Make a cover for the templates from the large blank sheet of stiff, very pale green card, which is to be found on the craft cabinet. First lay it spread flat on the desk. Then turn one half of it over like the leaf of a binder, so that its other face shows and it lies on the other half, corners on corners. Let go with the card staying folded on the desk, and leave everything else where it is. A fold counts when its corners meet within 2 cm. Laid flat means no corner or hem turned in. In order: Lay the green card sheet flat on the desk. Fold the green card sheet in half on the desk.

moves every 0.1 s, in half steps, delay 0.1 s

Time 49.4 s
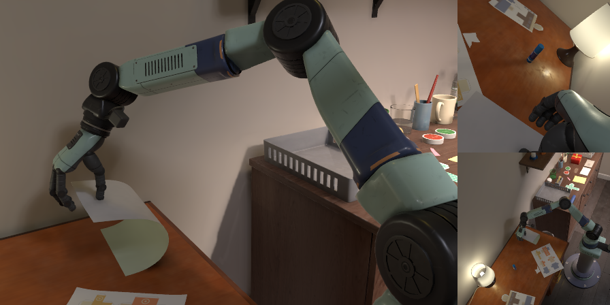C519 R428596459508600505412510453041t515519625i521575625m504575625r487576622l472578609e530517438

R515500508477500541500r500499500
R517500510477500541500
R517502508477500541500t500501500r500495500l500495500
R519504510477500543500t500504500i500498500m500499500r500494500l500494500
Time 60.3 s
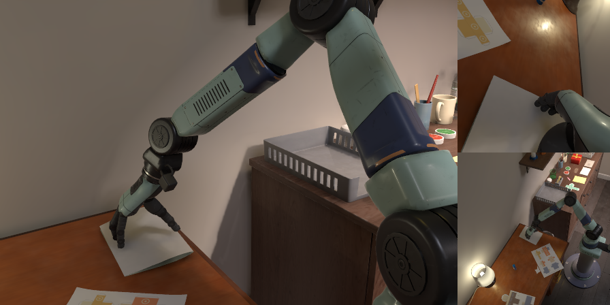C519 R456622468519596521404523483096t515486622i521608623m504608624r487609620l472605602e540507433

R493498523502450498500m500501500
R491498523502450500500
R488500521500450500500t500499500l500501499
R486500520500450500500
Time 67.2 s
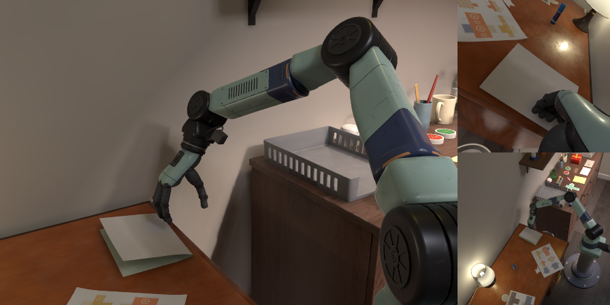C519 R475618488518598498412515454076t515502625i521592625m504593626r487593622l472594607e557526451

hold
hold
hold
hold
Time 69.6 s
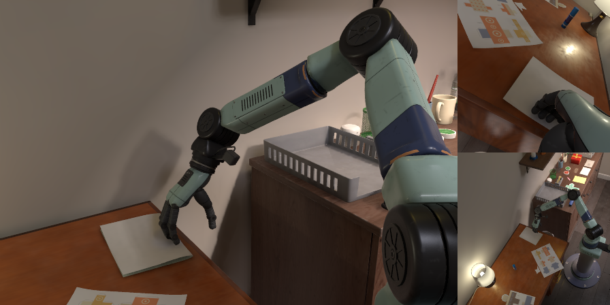C519 R480625475516599498412513454073t515502625i521591625m505590624r488592622l472594607e564522449

R508512501i500502501m499504503r500502500
R508496501i500503501m499505503
R508480501i500503500m499505503r500502500
R506466501m499504502r499500500
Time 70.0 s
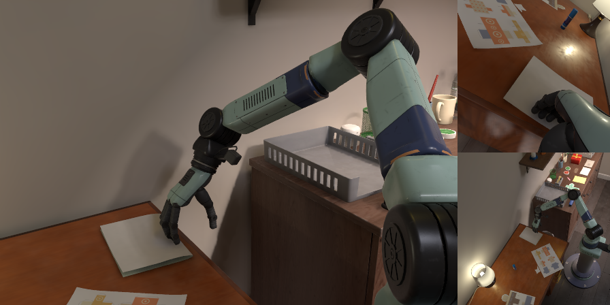C519 R480624476516599498412513454076t515502625i521593626m504592625r488593622l472594607e565523449

R504456502i500500499m499503501
R502462502i500499500m500499499r500499500
Rm500498499
hold
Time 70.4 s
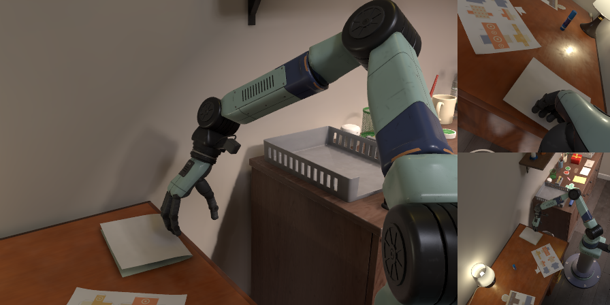C519 R481618476518598498412515454077t515502625i521593625m503594626r487593622l472594607e564519447

hold
hold
hold
hold
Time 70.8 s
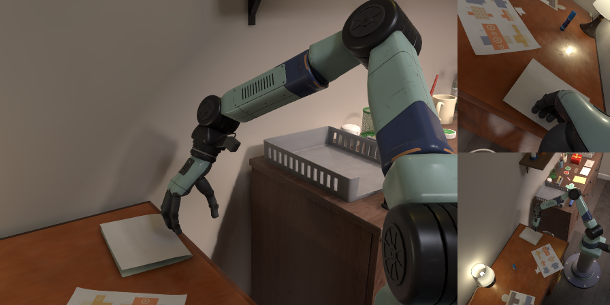C519 R481618476518598498413516454076t515502625i521592625m504593626r488593621l472594607e564518447

R513502470500502500500
R524506443500504500500
R530514428
R525524437500504500500
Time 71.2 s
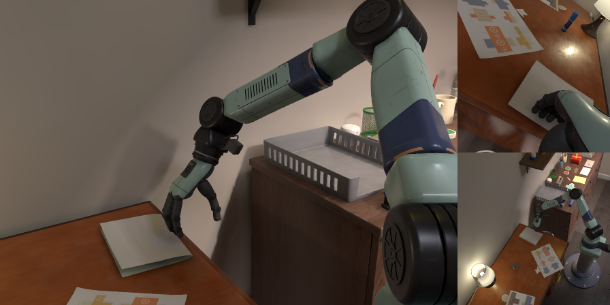C519 R483618471518598498412516455076t515502625i521592625m504593626r488593621l472594607e566516445

R518536460
R508544479
R503544492
R500540498
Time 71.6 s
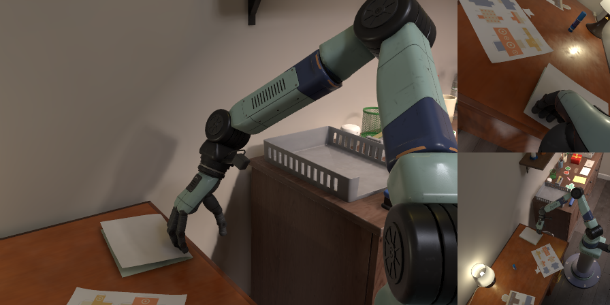C519 R486624465518598498411516457076t515502625i521592625m504593625r488593621l472594607e568514443

R504536500
Rm500502502
R508524501m500504502r500501500
R508512501i499503500r499502500
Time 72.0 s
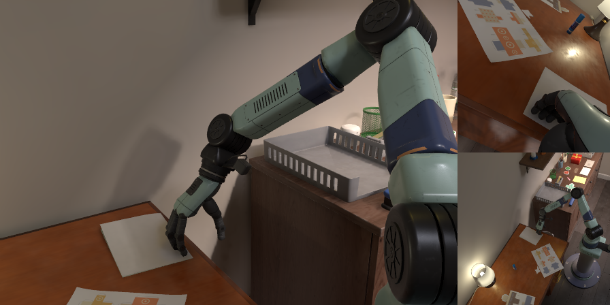C519 R485625464515599497411512456073t515502625i522590625m504589623r488591621l472594607e569516445

R508494501m499505503
R508478499m499505503
R506464499
R504456500i500499500m500502501
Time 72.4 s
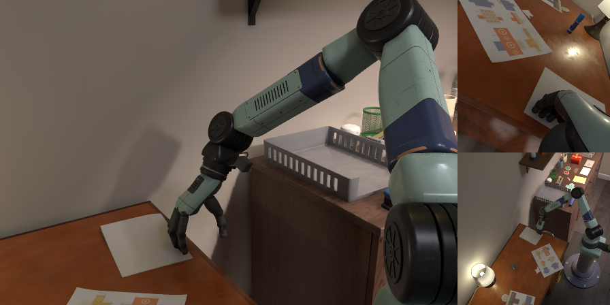C519 R486623465517599497411514456077t515502625i521593625m504594626r487593621l472594607e570515444

R502464502m500498500
Rm500497499
hold
hold
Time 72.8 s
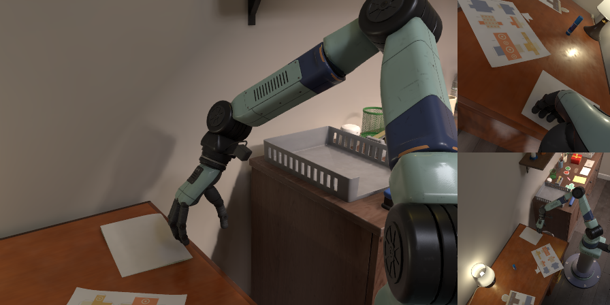C519 R487618465518598498411516456076t515502625i521592625m504593626r487593621l472594607e570512441

hold
R485500528
R468500558
R453502584
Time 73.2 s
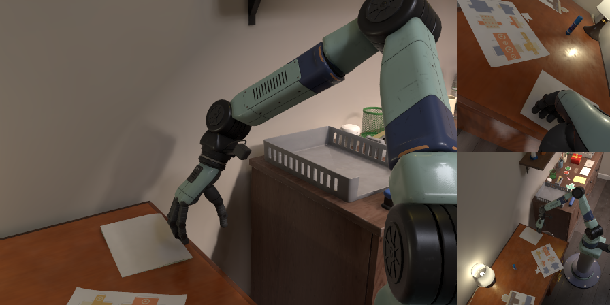C519 R486618466518598498411516456076t515502625i521592625m504592626r487593621l472594607e569512441

R450502594
R449502596
R449502596
R450504592
